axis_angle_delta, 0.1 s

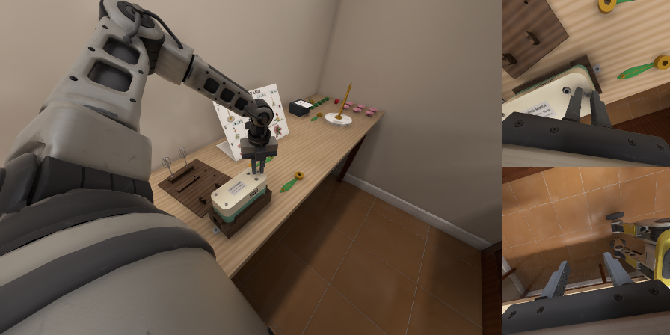R 328 -201 345, 0 0 -100, -100 0 0, 60. L 421 349 150, 0 0 -100, 80 -60 0, 16. Base. Head 45 42. Camera 99 59 552, 52 53 -67, 71 -71 0

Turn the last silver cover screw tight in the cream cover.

right position: 0.0 0.0 0.0
left rotation: 0.00 0.00 1.00 29.0
base: 0.0 0.0 0.0
head: -0.1 0.0
